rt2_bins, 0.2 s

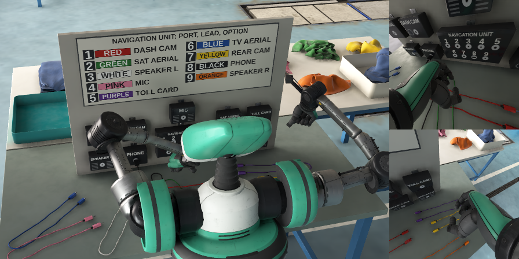R 459 -388 263, 11 40 -91, 62 -74 -26, 12, tips 17 28 106, 18 66 107, 6 43 75, -10 40 66, -21 39 60. L 503 -3 93, 24 -32 -92, -80 -60 0, 12, tips 18 -28 106, 17 -67 108, 6 -44 74, -10 -40 66, -21 -39 59. Base. Camera -889 367 1272, 79 -23 -57, -25 -97 3

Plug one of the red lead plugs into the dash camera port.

0 128 128 128 128 128 128 223 128 128 128 128 128 128 128 128 128 128 128 128 128 128 128 127 99 127 133 131 88 224 128 128 128 128 128 128 128 128 128 128 128 128 128 128 128 128 128 128
